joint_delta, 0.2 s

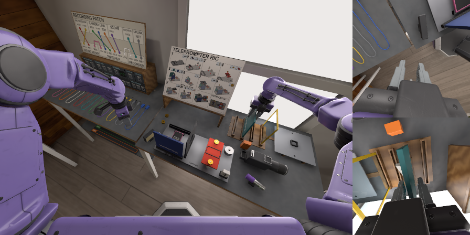R joints 104 48 50 61 -42 -82 -126, 598 -444 952, 0 0 -100, 43 90 0, 30. L joints 141 -2 -1 99 15 -49 -54, 520 248 1002, -1 1 -100, -91 -43 0, 29. Torso joints 820. Base. Head 0 52. Camera 126 0 1529, 62 0 -78, 0 -100 0

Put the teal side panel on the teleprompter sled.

R499500501500500500500470 B500500500
